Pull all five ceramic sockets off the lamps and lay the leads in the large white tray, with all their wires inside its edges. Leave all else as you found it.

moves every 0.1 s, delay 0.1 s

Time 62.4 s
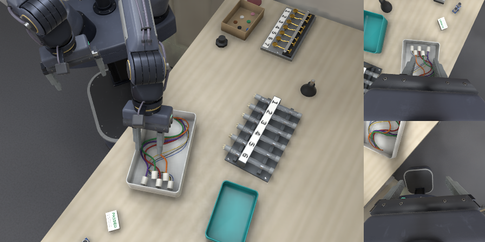C561 R424675381500600500406500466110e365599429 L469691337491590458402500522053e460618436

L502464507500500500540
L502479505500500500540
L500491502500500500539
hold
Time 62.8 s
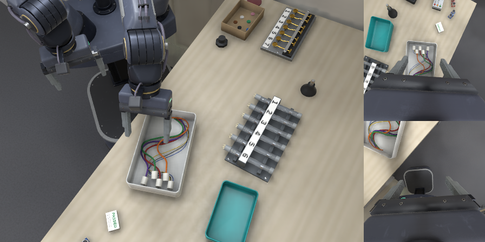C561 R424675381500600500406500466110e365599429 L469679339491590458402500522100e461613440

L500500501
hold
hold
hold
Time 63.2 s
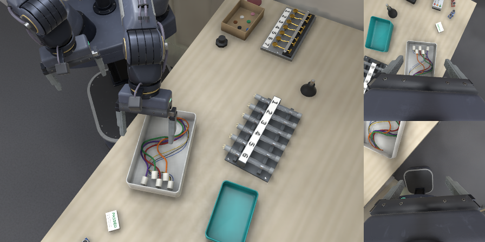C561 R424675381500600500406500466110e365599429 L469679339491590458402500522110e461613440

hold
hold
hold
hold
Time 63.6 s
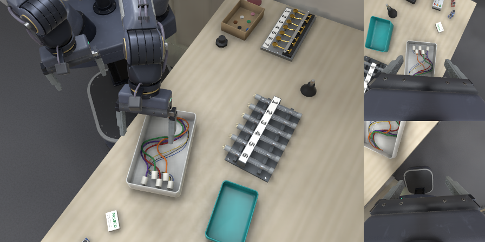C561 R424675381500600500406500466110e365599429 L469679339491590458402500522110e461613440

hold
hold
hold
hold
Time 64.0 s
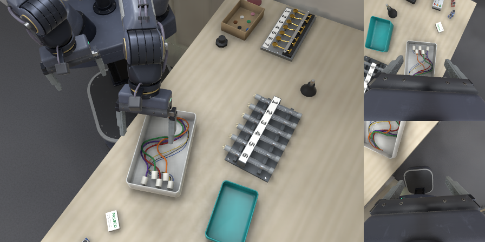C561 R424675381500600500406500466110e365599429 L469679339491590458402500522110e461613440

done
